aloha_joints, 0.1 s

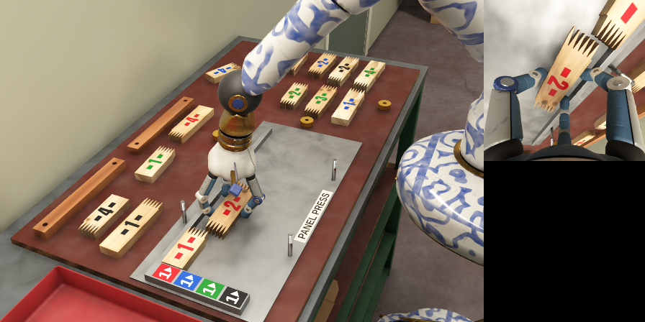R joints -45 41 -18 100 14 33 21, 506 251 41, 15 1 -99, 99 0 15, 57, tips 0 -39 147, 31 18 146, -31 18 146. Torso joints 561. Base. Camera 100 963 722, 38 -72 -58, -90 -44 -3
[-0.777, 0.723, -0.307, 1.750, 0.237, 0.577, 0.368, 0.40, 0.000, -0.039, 0.147, 0.031, 0.018, 0.146, -0.031, 0.018, 0.146, 0.561, 0.000, 0.000, 0.000]

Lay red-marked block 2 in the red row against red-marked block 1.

[-0.858, 0.696, -0.364, 1.829, 0.205, 0.446, 0.425, 0.42, 0.000, -0.039, 0.147, 0.032, 0.019, 0.146, -0.032, 0.018, 0.146, 0.561, 0.000, 0.000, 0.000]
